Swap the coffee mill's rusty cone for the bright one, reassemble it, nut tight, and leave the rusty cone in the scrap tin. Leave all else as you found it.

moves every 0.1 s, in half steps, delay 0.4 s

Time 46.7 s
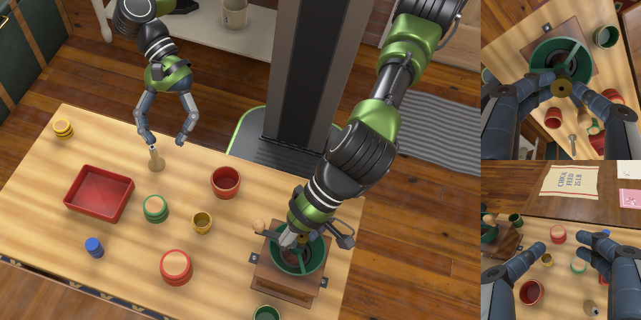C559 R470681368495557418400500506038t500472645i512527647m488527647e505641485 L534696325500600500420500440021t500522645i512484646m488484646e588637412

L500496500501648501500t500497500i500501500m500502500
L499496501501650501500t500496500
L499496501503642500500t500496500
L498496504503602500500t500498499i500501500
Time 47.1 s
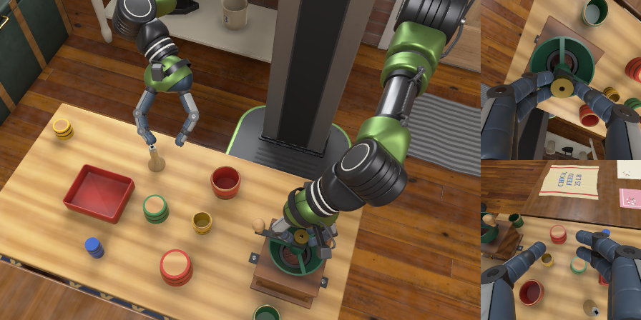C559 R470681368495557418400500506038t500472645i512527647m488527647e505641485 L534696325501600499400501500025t500524645i512482646m488482646e587635406

L500496503503550500500t500495498i500504499m500503499
L501496504501476501500t500492497i500507498m500506498
L501496501500416500500m500507497
L503496503500376500500t500495499i500505499m500506498
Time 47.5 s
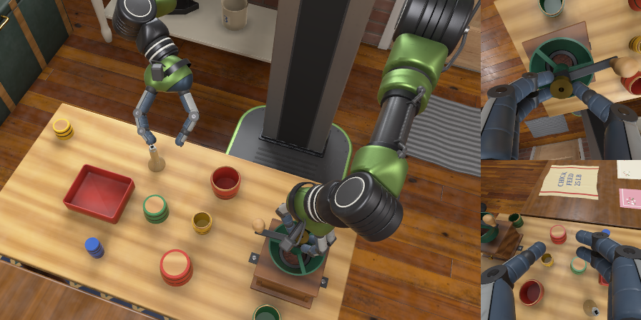C559 R470681368495557418400500506038t500472645i512527647m488527647e505641485 L534696325500600499431501572021t500522645i512483646m488483646e582627393

L503496503501358501500
L501496504500352503500t500494498i500505498
L500496503500350503500t500492498i500506498m500506499
L500496503500352503500t500491497m500506498
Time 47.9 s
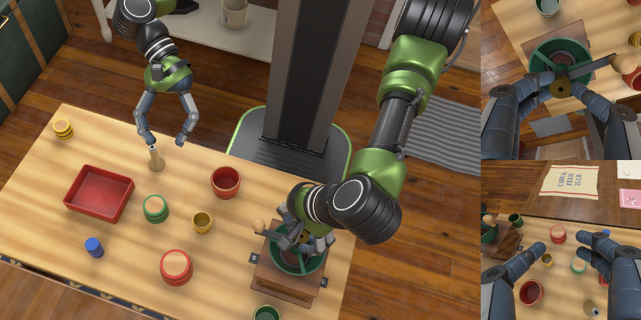C559 R470681368495557418400500506038t500472645i512527647m488527647e505641485 L534696325500600499428500570018t500520644i512485646m488484646e581627392

L500496503498358504500
L500494503497398503500i500506498
L500492503496442501500
hold
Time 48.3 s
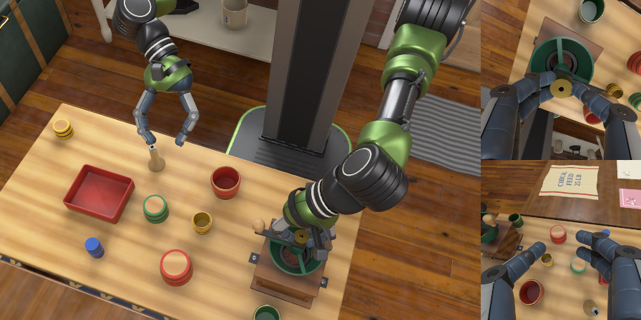C559 R470681368495557418400500506038t500472645i512527647m488527647e505641485 L534696325501600501401501487018t500520645i512485646m488485646e586634404

Lt500493498i500505498m500505498
Lt500495499i500504499m500504499
hold
hold
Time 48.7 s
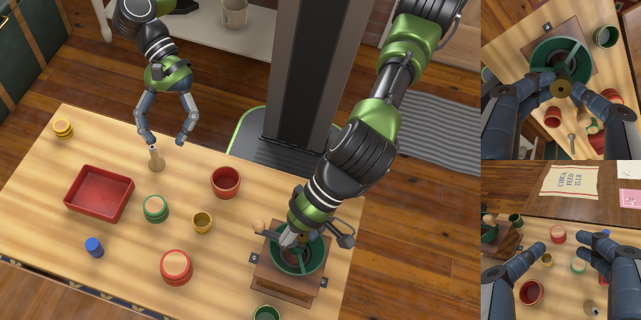C559 R470681368495557418400500506038t500472645i512527647m488527647e505641485 L534695325500600500422500438018t500520645i512485646m488485646e588637412

L501476504i500505498
L504460510
L509460537500504500500
L519476569500510500500
L528492604500516500500t500494498i500505498m500505498
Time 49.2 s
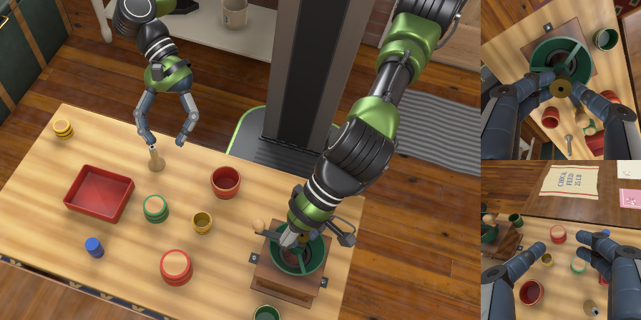C559 R470681368495557418400500506038t500472645i512527647m488527647e505641485 L534695325500600500423500437018t500520645i512485646m488485646e588637413

L534504625500520500500t500493498i500506498m500506498
L536516637500522500500t500492497i500507497m500507497
L536532637501522501500
L533558621501518501500
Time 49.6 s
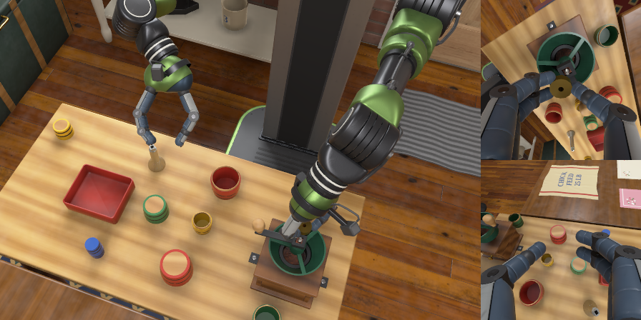C559 R470681368495557418400500506038t500472645i512527647m488527647e505641485 L535691328500600500422500437018t500520645i512485646m488485646e590639417

L527586599503514500500m500506498
L519614566
L511632539
L506640519500502500500
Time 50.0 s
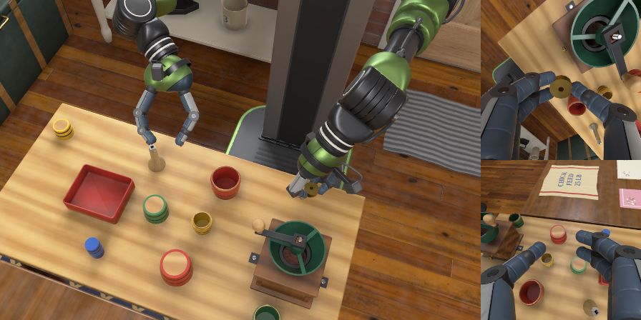C559 R470681368495557418400500506038t500472645i512527647m488527647e505641485 L540692350500600499415499448017t500520645i512485646m488485646e599642434

L502642509
L501636504
L503624503
L503600503
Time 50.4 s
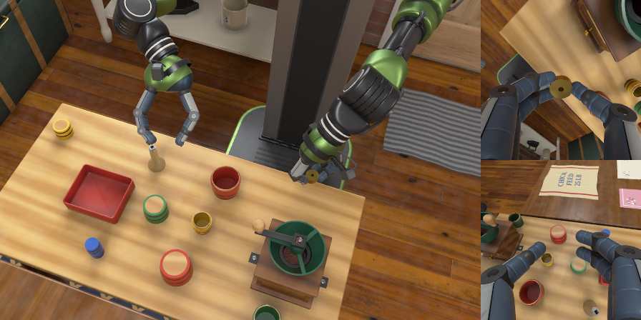C559 R470681368495557418400500506038t500472645i512527647m488527647e505641485 L544709363500600500412500453017t500520645i512485646m488485646e605642443

L503574503
L501552501
L501538501t500494498i500505498m500505498
L501524501t500498500i500502500m500502500
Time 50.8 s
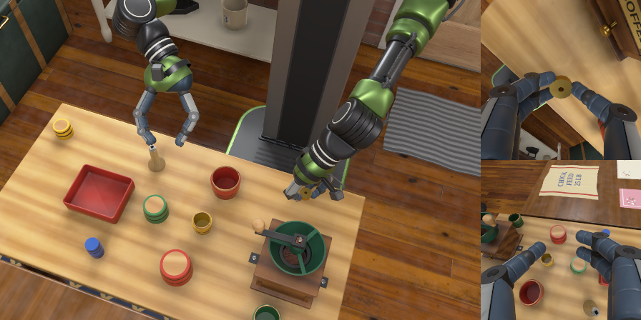C559 R470681368495557418400500506038t500472645i512527647m488527647e505641485 L544731364500600501412500453017t500520645i512485646m488485646e602642439

Lt500501500i500499500m500499500
Lt500502500i500498500m500498500
Lt500503500i500497500m500497500
Lt500504500i500496500m500496500
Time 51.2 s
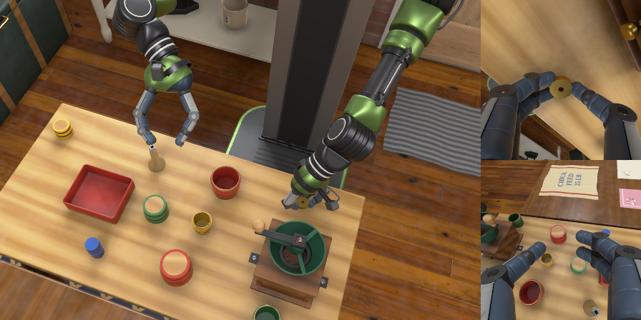C559 R470681368495557418400500506038t500472645i512527647m488527647e505641485 L544741364500600500412500453018t500520645i512485646m488485646e599642435

Lt500504500i500492500m500492500
Lt500502500
hold
hold
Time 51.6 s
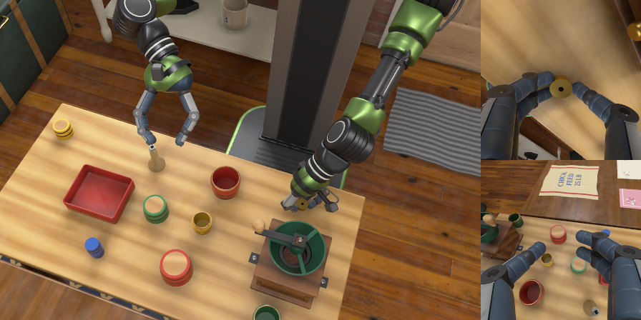C559 R470681368495557418400500506038t500472645i512527647m488527647e505641485 L544744364500600500412500453023t500523645i512482646m488482646e599642434

L501472501
L499444501497502500500
L494408500488508495500
L492384500478516490500
L486366496467522487500
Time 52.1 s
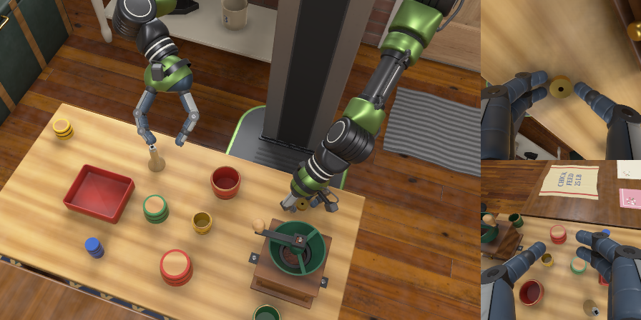C559 R470681368495557418400500506038t500472645i512527647m488527647e505641485 L544744364500600500412500453033t500526645i512475646m488475646e599642434

L485360495463526485500
L478364490461526484500
L471372486461526484500t500501500
L462390478458526484500
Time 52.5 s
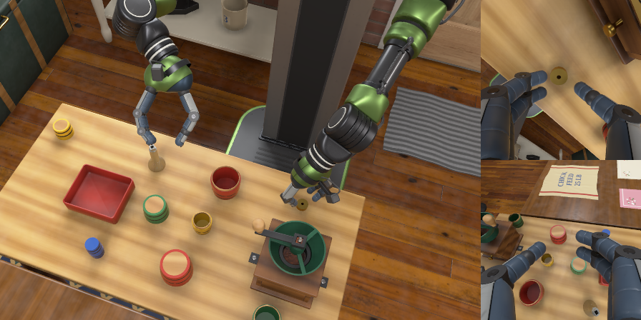C559 R470681368495557418400500506038t500472645i512527647m488527647e505641485 L543732363502600495410499457034t500526645i512475646m488475646e603642440

L453408472458526484500
L447428467458526484500
L440444463460526485500
L434458460461528484500
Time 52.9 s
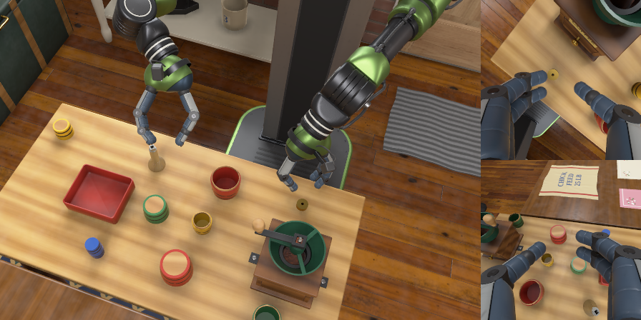C559 R470681368495557418400500506038t500472645i512527647m488527647e505641485 L540710361508596473405500470034t500526645i512475646m488475646e608642446

L429466456461528484500
L423470453460526485500
L426474453461526487500
L436478461467522487500
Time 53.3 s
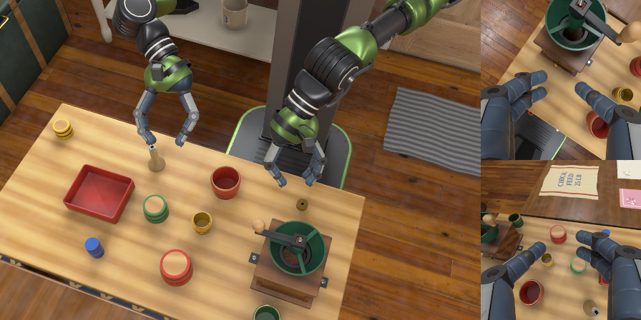C559 R470681368495557418400500506038t500472645i512527647m488527647e505641485 L532697355511586451401504484034t500526645i512475646m488475646e607642443

L451482469475518490500
L470488481483512493500
hold
hold
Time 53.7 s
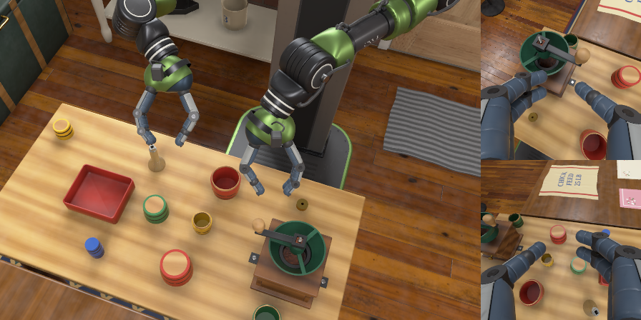C559 R470681368495557418400500506038t500472645i512527647m488527647e505641485 L522692348510575434401510496034t500527645i512475646m488475646e601642438

hold
hold
hold
hold
